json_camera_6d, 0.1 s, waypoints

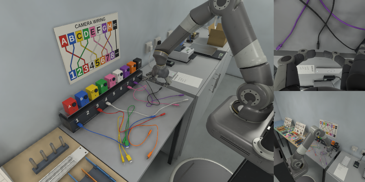R 168 -50 1162, 9 63 77, -84 -37 39, 20, tips 0 -23 158, 30 125 157, 0 21 160, -30 123 158. Base. Camera 1558, 1 -80 -60
{"arm": {"position": [0.168, -0.050, 1.162], "rotation": [-0.534, 0.686, -0.494, -0.841, -0.370, 0.394], "gripper": 0.020, "thumb": [0.000, -0.023, 0.158], "index": [0.030, 0.125, 0.157], "middle": [0.000, 0.021, 0.160], "ring": [-0.030, 0.123, 0.158]}, "base": [0.000, 0.000, 0.000]}

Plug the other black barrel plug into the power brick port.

{"arm": {"position": [0.169, -0.048, 1.163], "rotation": [-0.523, 0.693, -0.495, -0.847, -0.362, 0.388], "gripper": 0.020, "thumb": [0.000, -0.023, 0.158], "index": [0.030, 0.124, 0.156], "middle": [0.000, 0.021, 0.160], "ring": [-0.030, 0.125, 0.157]}, "base": [0.000, 0.000, 0.001]}
